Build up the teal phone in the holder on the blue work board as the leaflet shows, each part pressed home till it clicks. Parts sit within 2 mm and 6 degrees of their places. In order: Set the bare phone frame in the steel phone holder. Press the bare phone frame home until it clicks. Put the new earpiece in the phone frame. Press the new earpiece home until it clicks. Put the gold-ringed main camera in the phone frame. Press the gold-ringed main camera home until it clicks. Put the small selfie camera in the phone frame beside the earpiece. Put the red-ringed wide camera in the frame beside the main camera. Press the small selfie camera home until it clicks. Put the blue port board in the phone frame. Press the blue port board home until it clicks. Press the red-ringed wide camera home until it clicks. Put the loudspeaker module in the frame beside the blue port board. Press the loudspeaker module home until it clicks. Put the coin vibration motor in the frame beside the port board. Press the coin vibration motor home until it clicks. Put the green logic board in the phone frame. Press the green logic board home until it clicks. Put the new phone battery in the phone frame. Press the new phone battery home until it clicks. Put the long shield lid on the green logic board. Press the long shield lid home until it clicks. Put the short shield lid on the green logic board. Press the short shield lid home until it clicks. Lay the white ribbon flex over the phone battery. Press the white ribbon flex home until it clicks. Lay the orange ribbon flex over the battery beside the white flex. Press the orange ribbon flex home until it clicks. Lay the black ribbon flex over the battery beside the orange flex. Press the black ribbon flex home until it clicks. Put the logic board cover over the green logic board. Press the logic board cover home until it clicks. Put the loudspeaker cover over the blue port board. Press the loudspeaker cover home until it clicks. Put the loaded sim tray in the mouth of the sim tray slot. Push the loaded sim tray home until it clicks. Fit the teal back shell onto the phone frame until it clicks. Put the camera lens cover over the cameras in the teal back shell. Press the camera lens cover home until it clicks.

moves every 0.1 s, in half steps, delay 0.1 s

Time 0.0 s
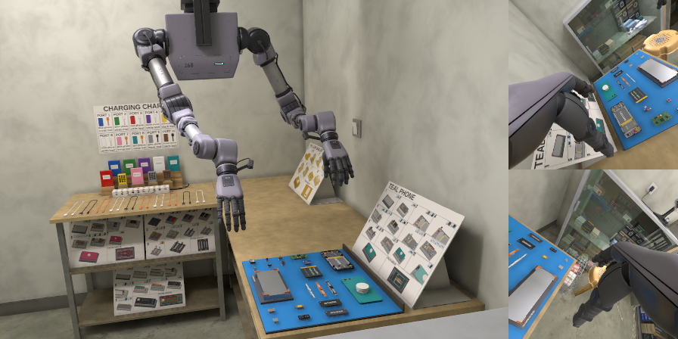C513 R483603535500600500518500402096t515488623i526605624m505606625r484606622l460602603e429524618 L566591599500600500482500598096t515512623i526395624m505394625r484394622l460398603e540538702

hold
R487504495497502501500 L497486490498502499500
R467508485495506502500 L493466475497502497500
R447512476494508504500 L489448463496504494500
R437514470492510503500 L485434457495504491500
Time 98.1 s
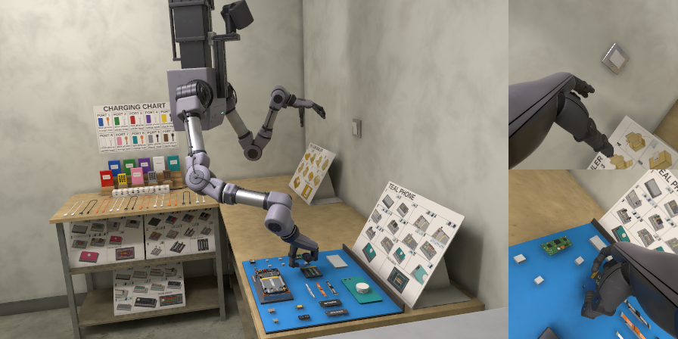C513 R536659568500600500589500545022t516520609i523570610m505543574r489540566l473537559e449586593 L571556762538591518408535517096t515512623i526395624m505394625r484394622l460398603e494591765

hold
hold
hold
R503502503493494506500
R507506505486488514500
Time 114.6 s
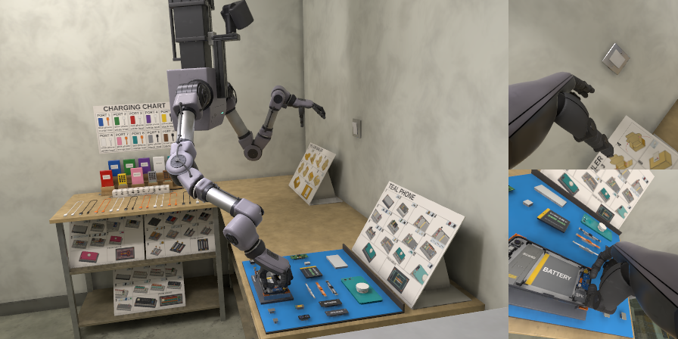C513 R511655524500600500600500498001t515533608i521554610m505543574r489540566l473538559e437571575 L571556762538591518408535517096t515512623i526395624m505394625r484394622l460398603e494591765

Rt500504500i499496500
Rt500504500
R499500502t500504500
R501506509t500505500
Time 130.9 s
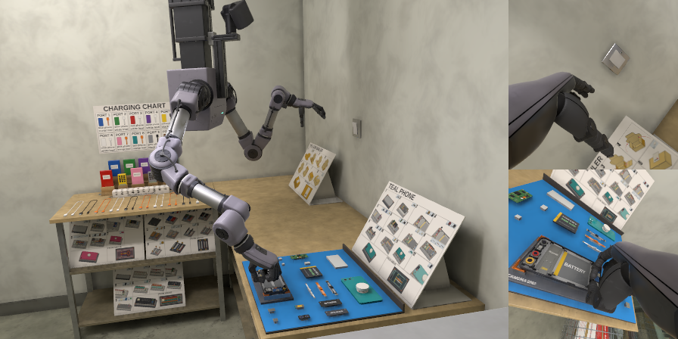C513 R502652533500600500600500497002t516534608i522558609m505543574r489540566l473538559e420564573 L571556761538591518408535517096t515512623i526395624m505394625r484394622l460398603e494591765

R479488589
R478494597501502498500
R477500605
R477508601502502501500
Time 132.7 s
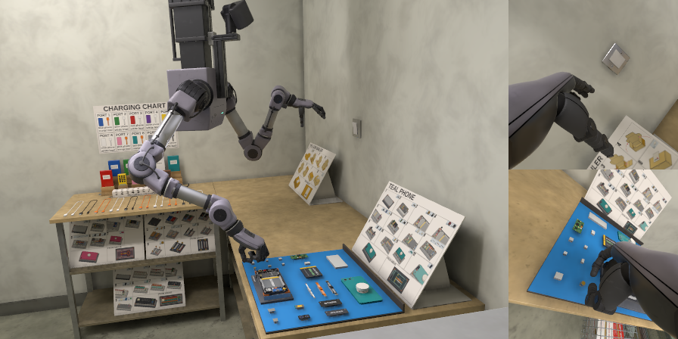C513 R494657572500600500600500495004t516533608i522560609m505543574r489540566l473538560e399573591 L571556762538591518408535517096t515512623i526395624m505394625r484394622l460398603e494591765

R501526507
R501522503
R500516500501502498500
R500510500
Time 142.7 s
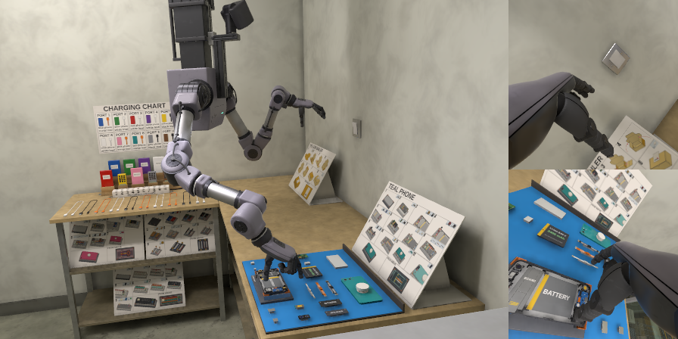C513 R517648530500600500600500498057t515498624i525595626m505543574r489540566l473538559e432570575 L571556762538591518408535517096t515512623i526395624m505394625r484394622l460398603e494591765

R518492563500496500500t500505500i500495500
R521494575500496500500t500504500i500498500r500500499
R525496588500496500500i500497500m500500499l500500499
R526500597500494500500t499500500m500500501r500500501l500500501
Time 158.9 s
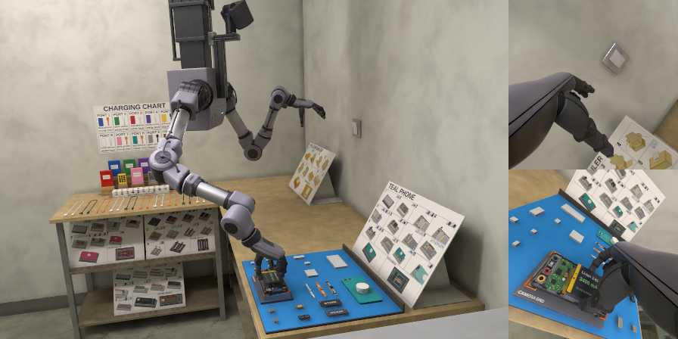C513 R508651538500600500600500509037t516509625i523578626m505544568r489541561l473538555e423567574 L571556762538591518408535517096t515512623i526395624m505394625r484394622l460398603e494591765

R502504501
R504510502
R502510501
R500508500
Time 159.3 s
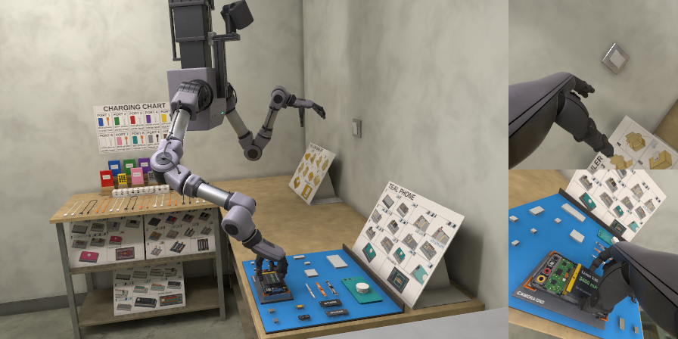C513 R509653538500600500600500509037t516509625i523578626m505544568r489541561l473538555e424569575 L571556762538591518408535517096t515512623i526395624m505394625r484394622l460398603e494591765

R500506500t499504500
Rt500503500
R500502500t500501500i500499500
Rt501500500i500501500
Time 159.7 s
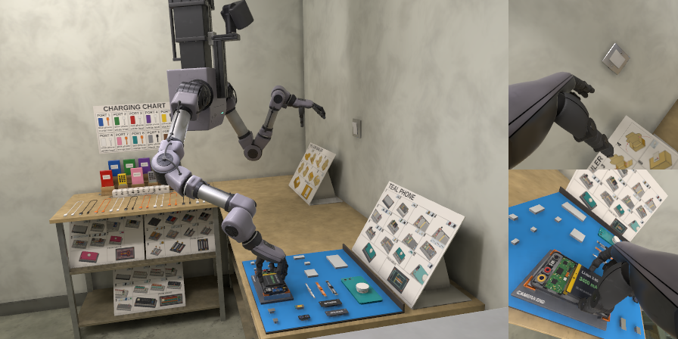C513 R509654538500600500600500509037t515509625i523578626m505544568r489541561l473538555e425569575 L571556762538591518408535517096t515512623i526395624m505394625r484394622l460398603e494591765

Rt501499500
Ri500501500
Rt500498500i500501500
Rt500497500i500503500
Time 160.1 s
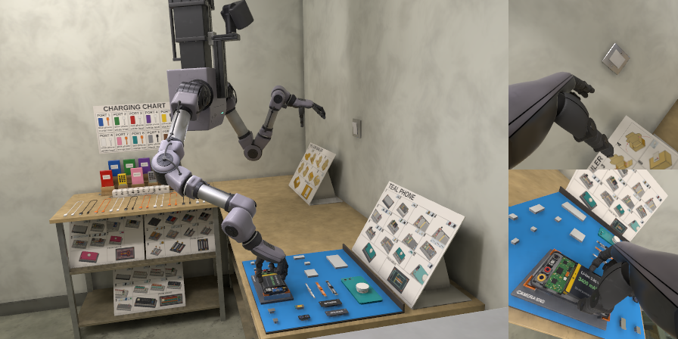C513 R509654538500600500600500509039t516508625i523580626m505544568r489541561l473538555e425569575 L571556762538591518408535517096t515512623i526395624m505394625r484394622l460398603e494591765

Rt500496500i500504500
Ri500502500
Rt500499500
R500498500t499501500i500503500m500500503r500499502l500500502
R500490500t499502500m500500504r500499504l500499503
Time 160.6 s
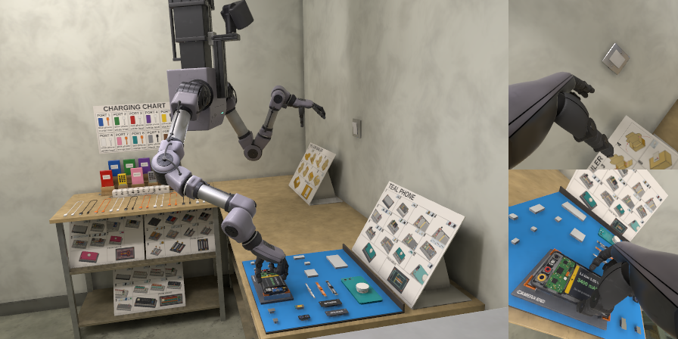C513 R508654538500600500600500509044t516505625i524583626m505543569r489541561l473538555e425569575 L571556762538591518408535517096t515512623i526395624m505394625r484394622l460398603e494591765

R502484501t499502500i500502500m500500504l500499503
R516482502t500502500m500500503r500500503l500500502
R531486504l500500502
R542492508
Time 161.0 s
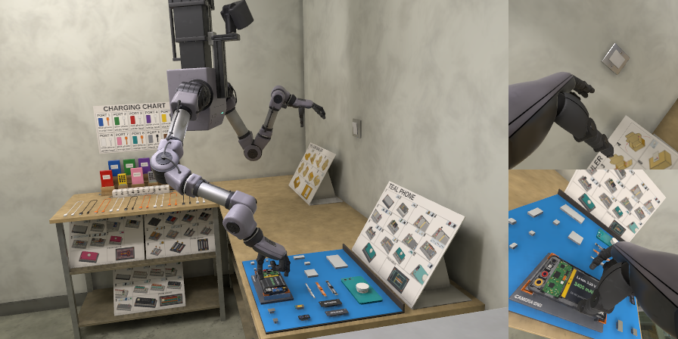C513 R512650539500600500600500509043t515507625i524585626m505543574r489540566l473538559e425569575 L571556762538591518408535517096t515512623i526395624m505394625r484394622l460398603e494591765

R540498508
R526502506
R512500503500498500500
hold
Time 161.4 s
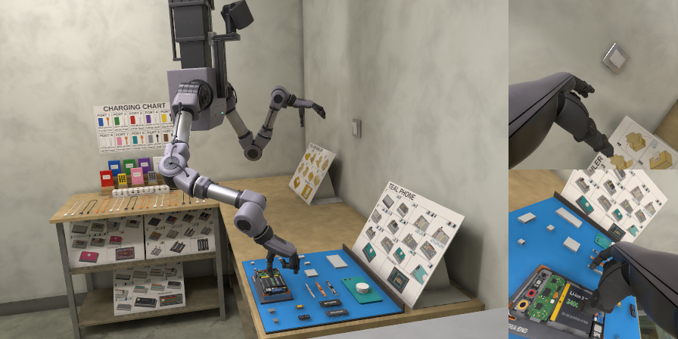C513 R518650540500600500600500510042t515507625i524585626m505543574r489540566l473538560e430573577 L571556762538591518408535517096t515512623i526395624m505394625r484394622l460398603e494591765

hold
hold
R498506499
R498512499
R500514500
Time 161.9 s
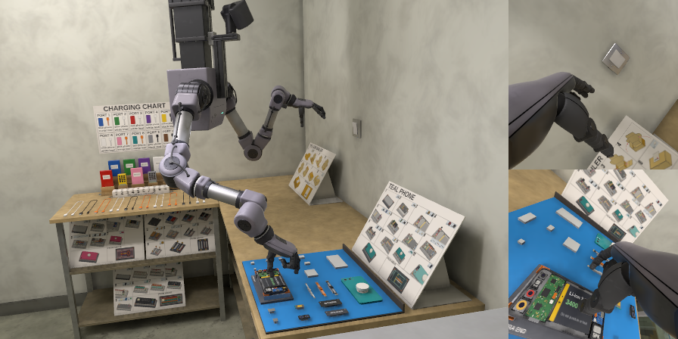C513 R517651540500600500600500510042t515507625i524585626m505543574r489540566l473538560e431573578 L571556762538591518408535517096t515512623i526395624m505394625r484394622l460398603e494591765

R501512503
R499514502
R495516502
R492516503
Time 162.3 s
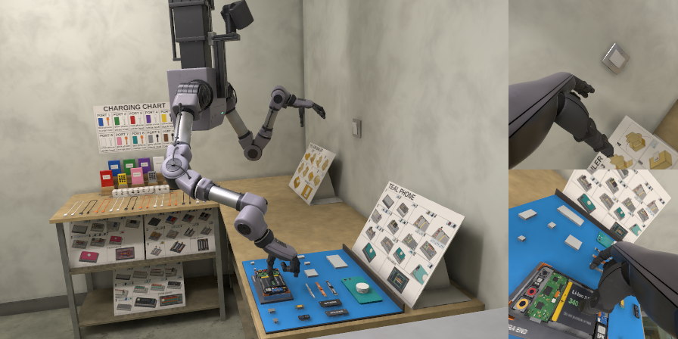C513 R518653540500600500600500510043t516506625i524585626m505543574r489540566l473538560e432574579 L571556762538591518408535517096t515512623i526395624m505394625r484394622l460398603e494591765

R490522504t499501500
Rt498501500
R491520507
hold
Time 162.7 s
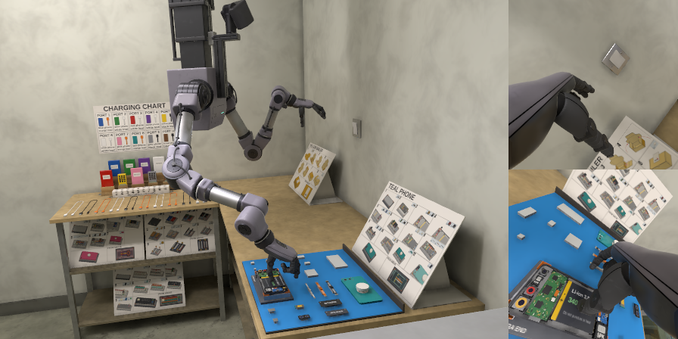C513 R517654540499600499600501510042t517507624i524585626m505543574r489540566l473538560e433575579 L571556761538591518408536517096t515512623i526395624m505394625r484394622l460398603e494591765

Rt497500500
R491516507
R491508507502500496500t497500500
R491498505
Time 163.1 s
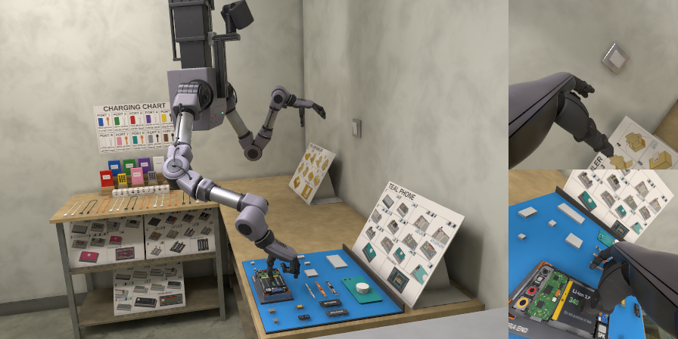C513 R517654540498600500600502509041t514509624i524585626m505543574r489540566l473538560e432575579 L571556761538591518408535517096t515512623i526395624m505394625r484394622l460398603e494591765

R495492502
R497486501
R500482500t501499500
R500482500
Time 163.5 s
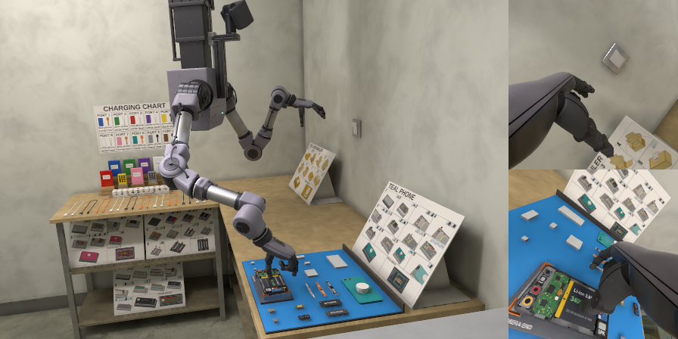C513 R516651541500600500600500509042t514508624i524585626m505543574r489540566l473538560e429573577 L571556761538591518408535517096t515512623i526395624m505394625r484394622l460398603e494591765

R500486500
R500490500t501500500
hold
hold
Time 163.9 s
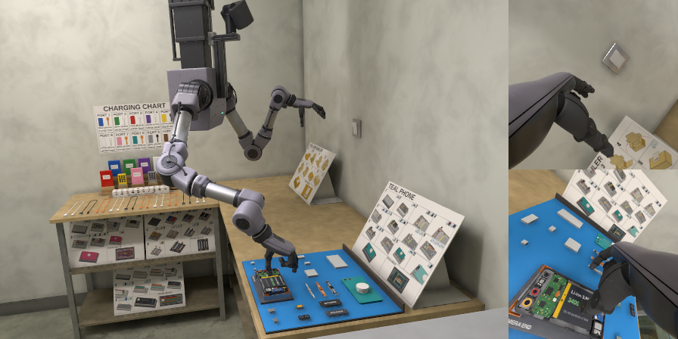C513 R516649541500600500600500510042t515507624i524585626m505543574r489540566l473538560e428571576 L571556762538591518408535517096t515512623i526395624m505394625r484394622l460398603e494591765

hold
Rt500499500i500501500
Rt500495501i501506501
Rt500488500i501513500
Rt500484499i501516499
Rt500486498i501512498
hold
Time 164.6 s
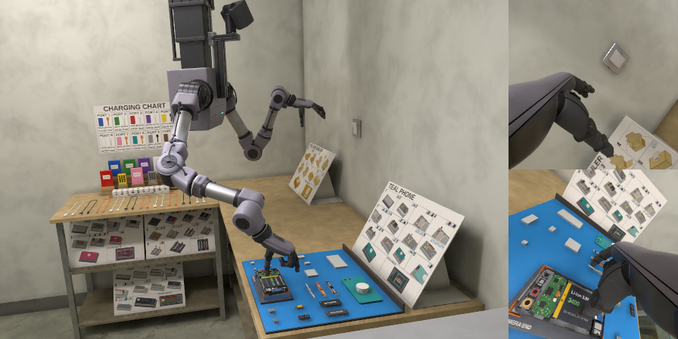C513 R516649541500600500600500510065t515493624i526602626m505543574r489540566l473538560e428571576 L571556762538591518408535517096t515512623i526395624m505394625r484394622l460398603e494591765

hold
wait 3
R500498500t500503501i500501500
R500488500t501509501i500497500
R500478500t500512501i499493500
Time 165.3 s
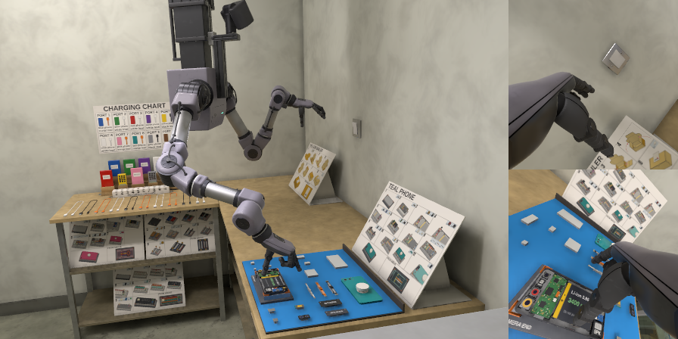C513 R516649541500600500600500509069t515489623i526603625m505543574r489540566l473538560e428571576 L571556762538591518408535517096t515512623i526395624m505394625r484394622l460398603e494591765

R501482498t500512500i499491500
Rt500510496i499491500
Rt500510491i499490495
Rt500510487i499490490
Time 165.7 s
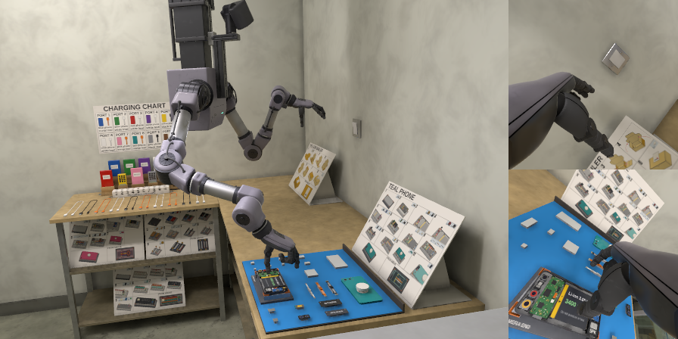C513 R516646541500600500600500509047t515505622i524591626m505543574r489540566l473538560e427569575 L571556762538591518408535517096t515512623i526395624m505394625r484394622l460398603e494591765

Rt500510488i499490487
Rt500510493i499491489
Rt500510497i499491494 B500499500
Ri499491498 B504492500
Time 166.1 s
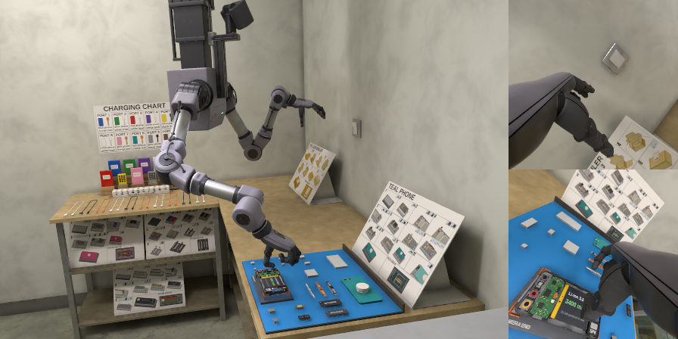C513 R516646541500600500600500510026t515519609i524576611m505543574r489540566l473538560e427569574 L571556762538591518408535517096t515512623i526395624m505394625r484394622l460398603e494591764

Rt500504500i499495500 B510480500
Rt500502500i499495500 B517467501
Ri500495500 B522456501
Rt500501500 B525449501
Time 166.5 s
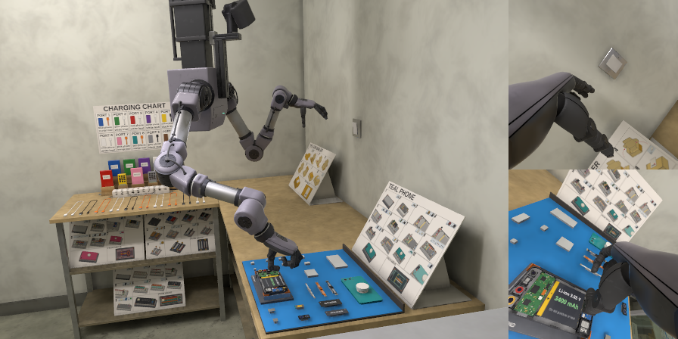C513 R520646530500600500600500510016t515524609i523568610m505543574r489540566l473538560e431569561 L574556751538591518408535517096t515512623i526395624m505394625r484394622l460398603e498591752

Rt500502500 B526448501
Rt500501500 B524453501
Rt500501499i500497499m500500499r500500499l500500499 B520460501
R498502504i500500499m500500501r500500501l500500499 B514472501
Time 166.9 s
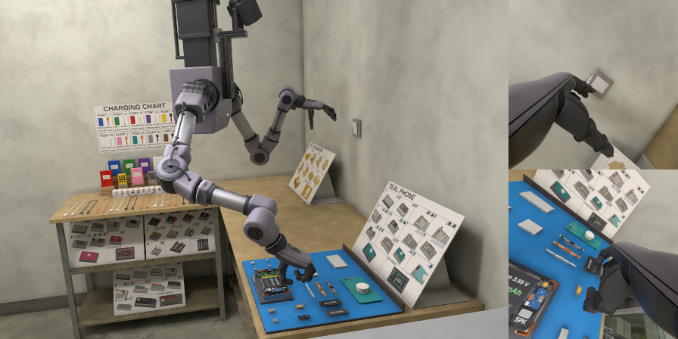C513 R527646507500600500600500510013t516526609i522565610m505543574r489540566l473538560e438569539 L581556729538591518408535516096t515512623i526395624m505394625r484394622l460398603e504591730

Rt500501500i500501500m500500501l500500501 B507486500
Rr500500501l500500501
hold
Rt500501500
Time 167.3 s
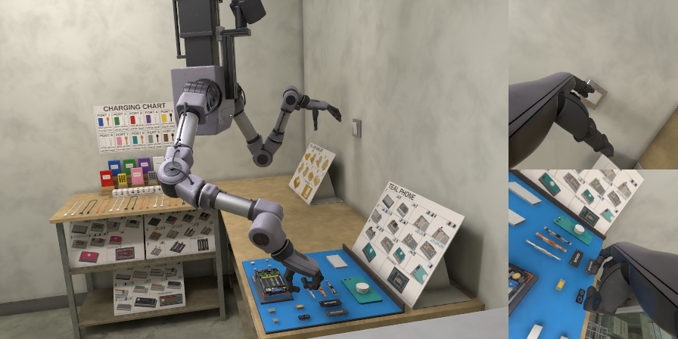C513 R529646502500600500599500510012t516527608i523565610m505543575r489540567l473538560e439569536 L583556723538591518408535516096t515512623i526395624m505394625r484394622l460398603e506591726

hold
hold
hold
hold
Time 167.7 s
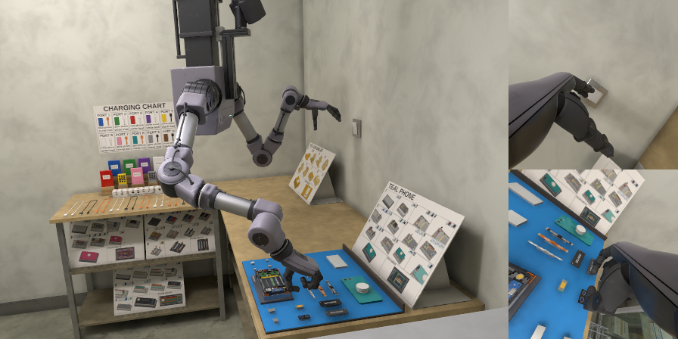C513 R529646502500600500599500510012t516528608i523565610m505543575r489540567l473538560e439569536 L583556723538591518408535516096t515512623i526395624m505394625r484394622l460398603e505591726

R494494500
R484488502
R471490503500504500500
R459494505500506500500
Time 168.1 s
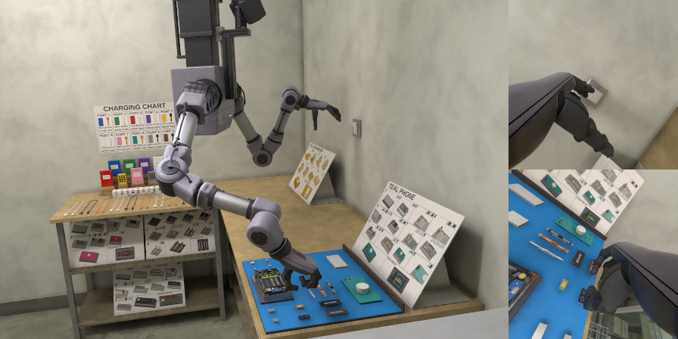C513 R527645502500600500600500510011t516528608i523565610m505543575r489540567l473538560e435565533 L583556723538591518408535516096t515512623i526395624m505394625r484394622l460398603e505591726

R445502508500506500500
R436512509500506500500
R434528508500508500500
R441540508500506500500
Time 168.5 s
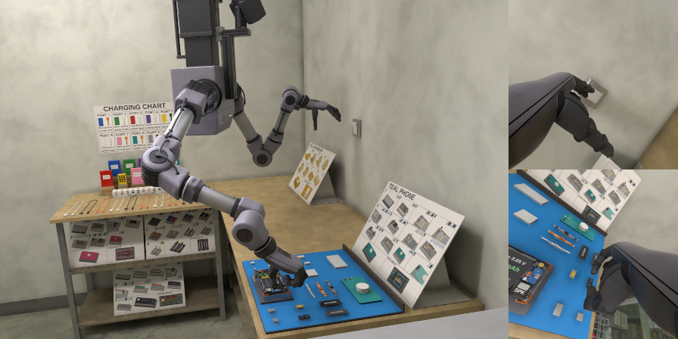C513 R515646504500600499600500505011t516528608i523565610m505543575r489540567l473538560e426557531 L583556723538591518408535516096t515512623i526395624m505394625r484394622l460398603e505591726

R458546507502504501500
R477542504
R490530503
R496518500
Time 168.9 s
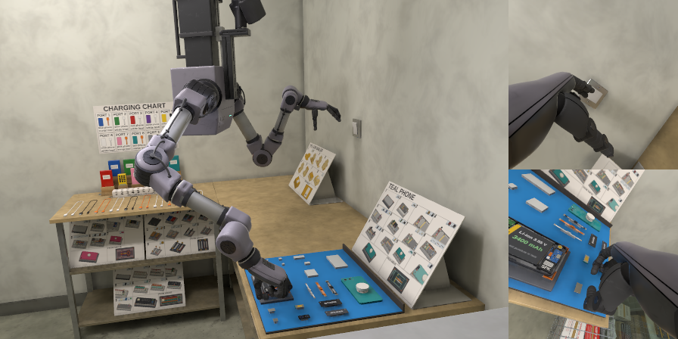C513 R507655505500600500600500502011t516528608i523565610m505543575r489540567l473538560e423561534 L583556723538591518408535516096t515512623i526395624m505394625r484394622l460398603e505591726

R498510499
R500506500
hold
hold
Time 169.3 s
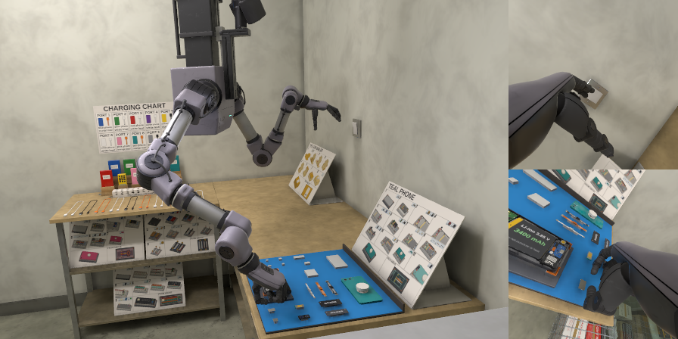C513 R507657505500600500600500502011t516528608i523565610m505543575r489540567l473538560e424563535 L583556723538591518408535516096t515512623i526395624m505394625r484394622l460398603e505591726

hold
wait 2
R501512503
R500524506
R500528506
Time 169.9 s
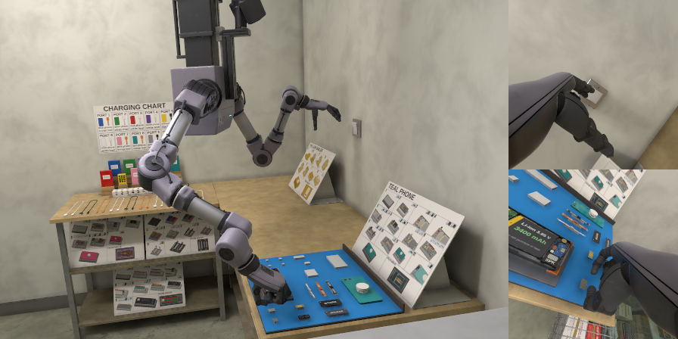C513 R506660506500600500600500502011t516528608i523565610m505543575r489540567l473538560e424565537 L583556723538591518408535516096t515512623i526395624m505394625r484394622l460398603e505591726

R501522503
R500516500498502499500
R500510500
R498504499500500500500
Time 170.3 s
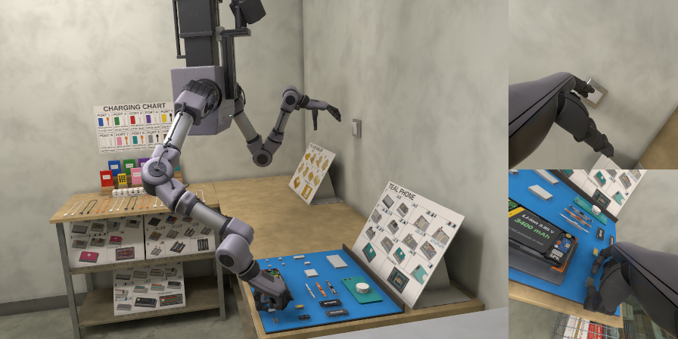C513 R507663506500600500600500501011t516528608i523565610m505543575r489540567l473538560e426569540 L583556723538591518408535516096t515512623i526395624m505394625r484394622l460398603e505591726

R500500500
hold
Rt500501500i500498500
Rt500505500i500495500
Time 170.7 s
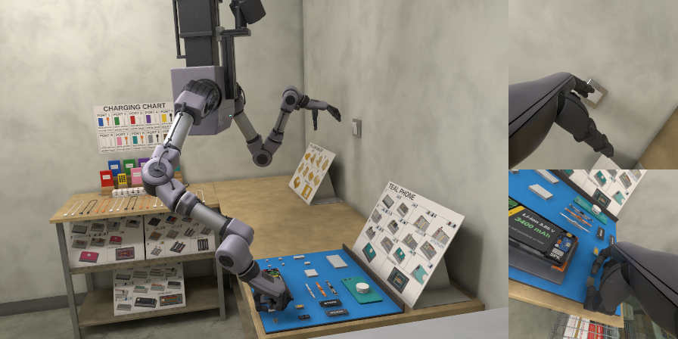C513 R507663506500600500600500502011t516528608i522565610m505543575r489540567l473538560e426569540 L583556723538591518408535516096t515512623i526395624m505394625r484394622l460398603e505591726

hold
Ri500495500
Rt500502500i500495500
Rt500500499i500498499m500500499r500500499l500500499
Ri500498498m500500497r500500497l500500498
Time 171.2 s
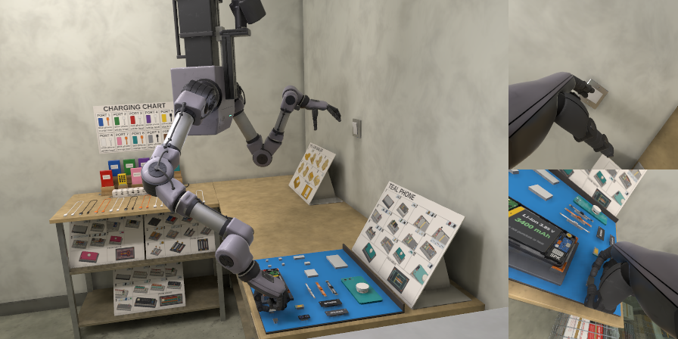C513 R507663506500600500600500502006t515531609i522560610m505543574r489540566l473538560e426569539 L583556723538591518408535516096t515512623i526395624m505394625r484394622l460398603e505591726

R498494499t501503498i500496498l500500497
R499484502m500500497r500500497
R499474508i500497499m500500497r500500497l500500498
R499466519t500503499m500500497r500501498l500501498
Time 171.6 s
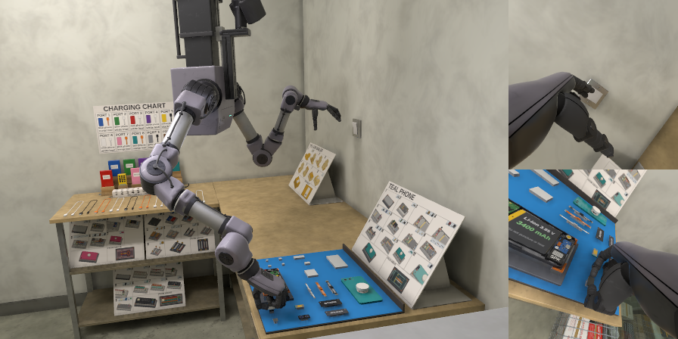C513 R506660507500600500600500502006t516530608i522559610m505543570r489540562l473538557e424566538 L583556723538591518408535516096t515512623i526395624m505394625r484394622l460398603e505591726

R496462537r500501498
R493462553
R490468573
R489474586503500499500
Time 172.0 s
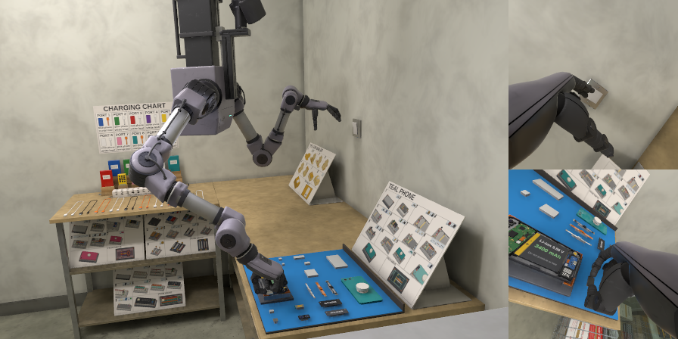C513 R505652518500600499600500502006t515530608i522559610m505543568r488541560l473538555e416559536 L583556723538591518408535516096t515512623i526395624m505394625r484394622l460398603e505591726

R486482598
R485492600
R487502596502500501500
R488508588
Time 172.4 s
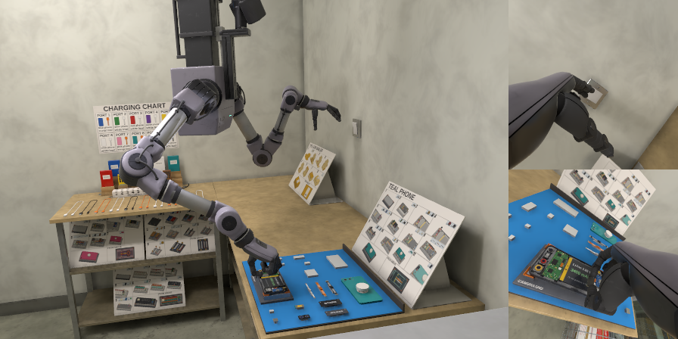C513 R502650538500600500600500502006t515530608i522559610m505543568r488541560l473538555e407564546 L583556723538591518408535516096t515512623i526395624m505394625r484394622l460398603e505591726

R492514572
R494518552503498499500
R496516531
R498514516
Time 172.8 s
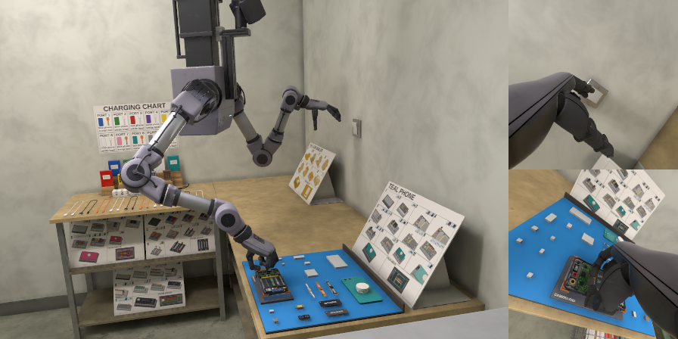C513 R501653550500600501600500502006t515530608i522559610m505543568r488541560l473538555e403572559 L583556723538591518408535516096t515512623i526395624m505394625r484394622l460398603e505591726

R500510506
R499506502
hold
hold
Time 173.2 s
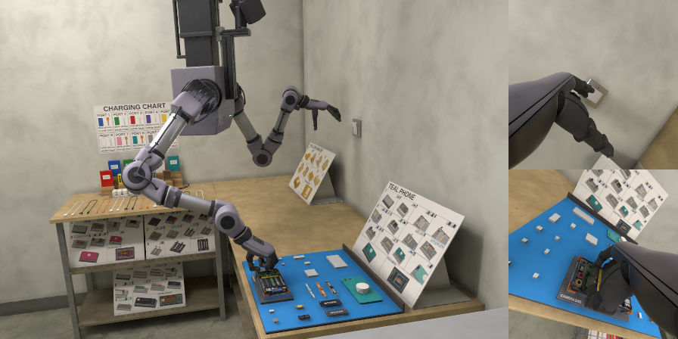C513 R501655551500600502600500502006t515530608i522559610m505543568r488541560l473538555e404573561 L583556723538591518408535516096t515512623i526395624m505394625r484394622l460398603e505591726

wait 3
R502506501
R502512501
R502512501
R501508498
